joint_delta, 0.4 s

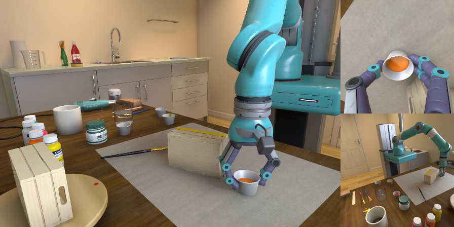R joints -11 63 72 -14 53 47, 540 94 757, 0 0 -100, 64 -77 0, 37, tips 0 -26 122, 10 25 123, -10 26 123. Torso joints 527. Camera 911 235 994, -72 -64 -27, -65 76 -3

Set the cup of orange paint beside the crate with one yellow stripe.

R500503498500499497485t500505499i500496499m500495499
